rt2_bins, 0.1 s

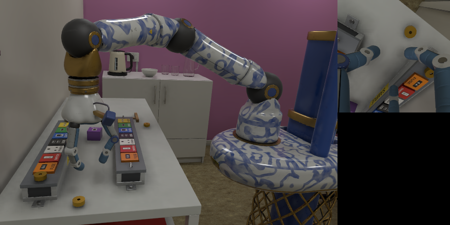R 616 185 949, -2 0 -100, 100 -1 -2, 70, tips 0 -32 146, 23 13 146, -60 35 147. Base. Camera 601 731 1214, -28 -92 -28, -96 27 6

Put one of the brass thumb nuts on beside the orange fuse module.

0 131 136 123 128 128 128 141 128 128 129 131 130 130 126 129 127 128 128 128
